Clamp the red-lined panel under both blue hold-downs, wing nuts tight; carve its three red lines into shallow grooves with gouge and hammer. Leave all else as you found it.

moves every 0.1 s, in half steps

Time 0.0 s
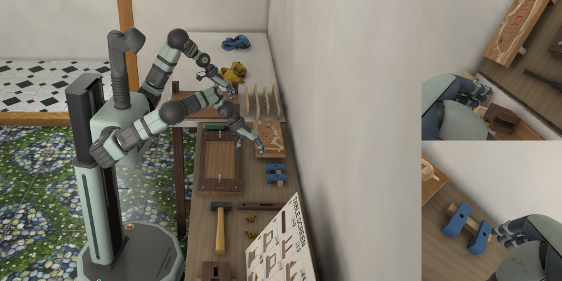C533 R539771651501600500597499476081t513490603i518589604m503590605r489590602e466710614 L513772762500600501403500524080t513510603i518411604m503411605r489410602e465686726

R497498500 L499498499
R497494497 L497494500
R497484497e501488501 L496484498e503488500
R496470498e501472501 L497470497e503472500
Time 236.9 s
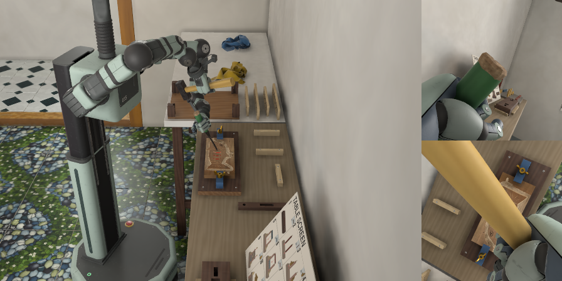C533 R503714675553542573499587451000t493533601i517535557m503534555r493532553e443652602 L481760667443520420427532560000t507462601i517468559m504470557r492471552e488710759

R508564503i500503499m498501494r501502496 L479502503
R511558501i500501496m500501494r500501494 L486512502
R503530497e517524498 L490512501
R495508497 L490506498
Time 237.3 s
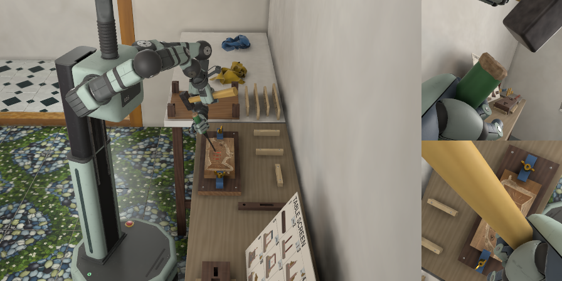C533 R507726676553543574498587451000t493533601i517534556m503533554r493532552e447658602 L480763668443519420427532560000t507462601i517468559m504470557r492471552e488711759

Ri501501496m502501500r498500496
R495498497500500503500i501501495m503502500r497500494
Ri502500494m503503499
hold
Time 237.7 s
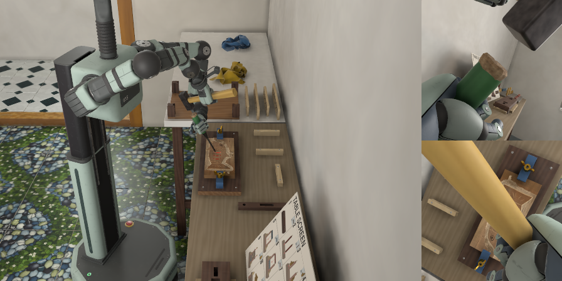C533 R506726676553542574499587451000t494533602i518533555m506534555r490531551e448659602 L479763668443520420427532560000t507462601i517468559m504470557r492471552e488712759

R494490500500500506500m501503497r500501494
R477454499494500511500i500501495m499502496r502501494
R473442500488498516500 L497500500503502503500
R530568500
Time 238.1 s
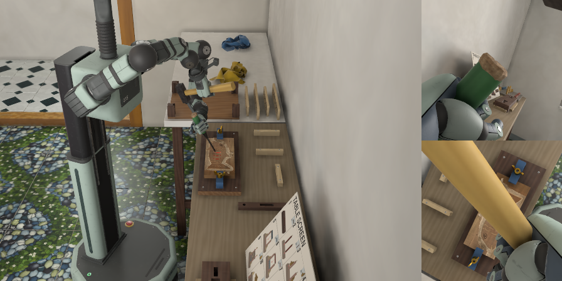C533 R504720676550549572495584446000t493532602i518533555m505534555r492530549e445654604 L479763668442521421427531561000t507462601i517468559m504470557r492471552e488711759

R581682498495500507500
R523548496 L506500498
R429342496
R412330495i499504500m499501498r499505502 L487492498
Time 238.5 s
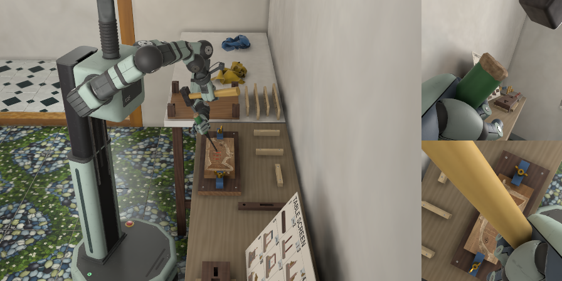C533 R504718676550550571494584445000t493533601i518532554m505534555r492529549e447656606 L481763668442521421427531561000t507462601i517468559m504470557r492471552e488711759

R446426497i499505502m498501498r499505502 L482486498
R490488498i499505502m498501497 L496496498
R518522500501500504500i499505501m498501495 L508510500
R568632498i500503498m499501494r501501495
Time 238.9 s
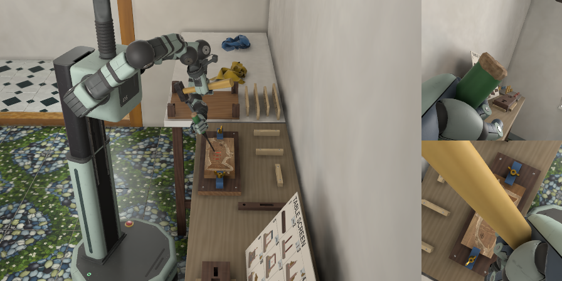C533 R504719676550550571494584446000t493533601i516536558m503534555r491533553e443652605 L479762668442520421427531561000t507462601i517468559m504470557r492471552e488711759

R592702495i501500495m501501494r501501494
R513544496 L499502499
R422338497i502500494m502501499r500499497 L497498497
R415328495i502500494r499500495 L490492498
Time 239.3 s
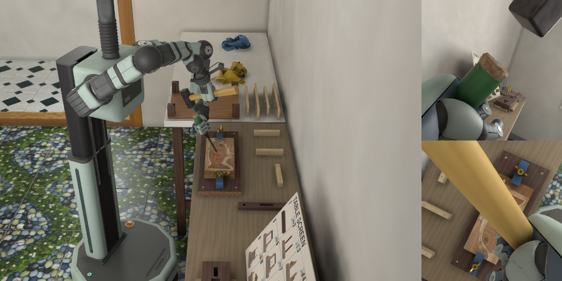C533 R504718676550549571494584446000t493533602i517534556m505533555r492532552e446655606 L480763667442521421427531561000t507462601i517468559m504470557r492471552e488711759

R456424496i502500494m502503499r499500494 L493486498
Rm501503498r499501494 L506496498
R520522498i500501495 L511510498
R567630497i499501496m499502497 L504510499
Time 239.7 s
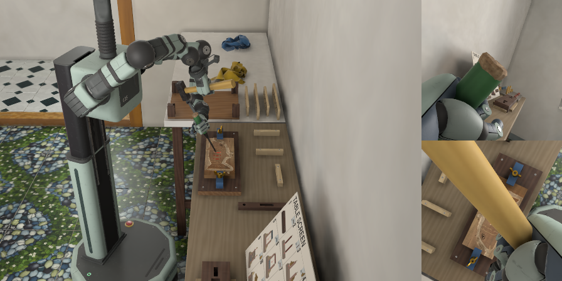C533 R505720675550550571494584446000t493533601i518533554m506534555r491531550e443652605 L480763667442520421427531561000t507462601i517468559m504470557r492471552e488711758

R590702495
R511544498e521534503
R422338497 L499496499
R415326498i500504500m500500498r501504501 L492492500
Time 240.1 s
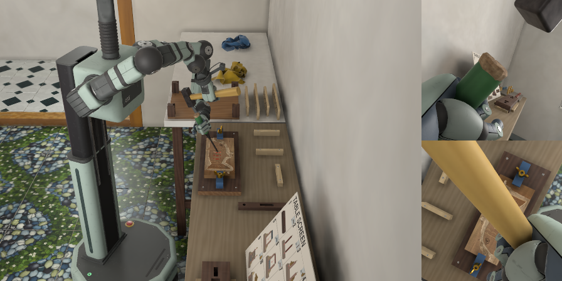C533 R506718675550549571494584446000t493533601i517532554m505534555r491530550e447656606 L482763667442521421427531561000t507462601i516468559m504470557r492471552e488711759

R456426499i500505502m499500497r502504500 L492488500
Ri500505502m499501496 L503496497
R520522498m499501495r502503497 L511508498
R565628495i500503498m500501494r501501494 L504510499
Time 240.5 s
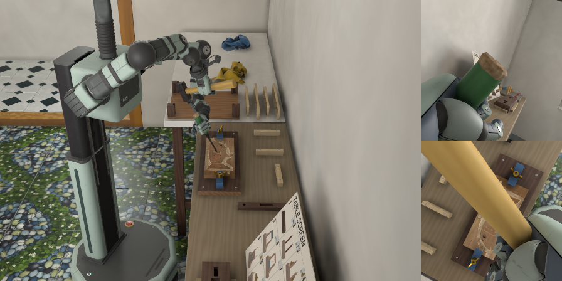C533 R506720675550550571494584446000t493533601i517536558m504533555r493532553e444653606 L482763667442520421427531561000t507462601i517468559m504470557r492471552e488711758

R590700495i500501495m500501494r499501494
R511542498
R421338498i501499494m501501500r498500498 L496496498
R412328498i502500494m501502500r498501497 L490490501
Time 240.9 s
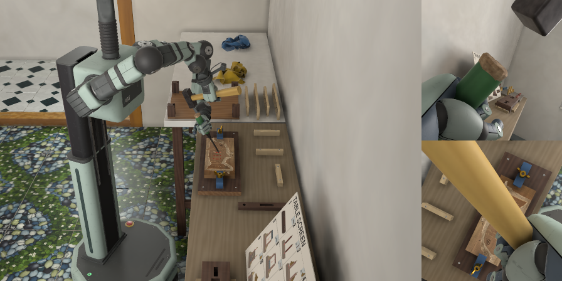C533 R506718675550549571494584446000t493532602i517534556m505533555r491531552e447656606 L482763667442521421427531561000t507462601i516468559m504470557r492471552e488711758

R453424499i502500494m501503499r498501494 L492486500
Ri501500494r499501494 L503498497
R520522498m500502497 L510510499
R567630497i499501495m500502496r501501494 L504510499
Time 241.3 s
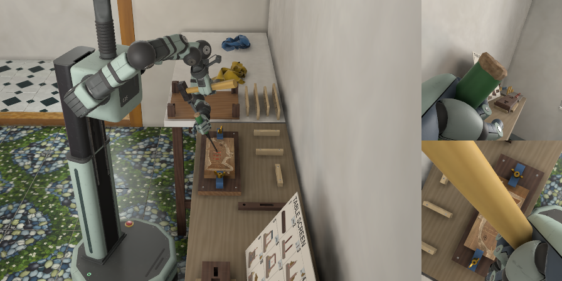C533 R507720675550550571494584446000t493533601i518533554m505534555r491531550e444653606 L482763667442520421427531561000t507462601i517468559m504470557r492471552e488711758

R590702495
R511544498
R422338497 L497496500
R416326499i500504501m499501499r500504501 L493492501
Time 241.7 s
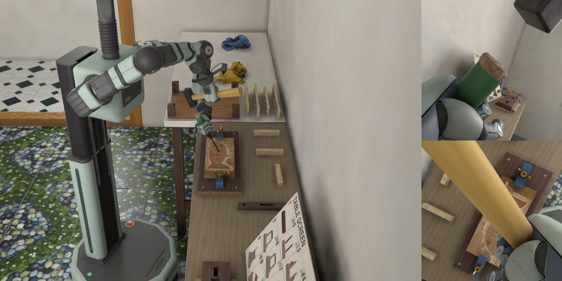C533 R507718675550549571494584446000t493533601i517532554m505534555r491530549e447656606 L483763667442521421427531561000t507462601i516468559m504470557r492471552e488711758

R459424502i500505502m499501498 L496486501
R500488500m499501497r501504501 L506496500
R523522498i501504501m499501495r501503498 L511510501
R567630497i501503498m500501494r501501495 L504510499
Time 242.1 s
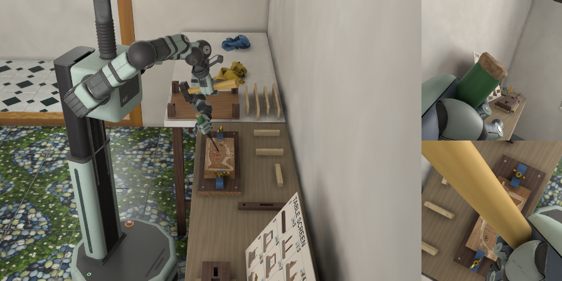C533 R509720675550550571494584446000t493533601i517535558m504534555r492533553e444653607 L484763667442520421427531561000t507462601i517468559m504470557r492471552e488711758

R588702497i501501496m500501494r500501494
R511542498e521532503
R421336498i500500494m501501499r499500497 L499498499
R412328498i499500494r498501497 L493494501
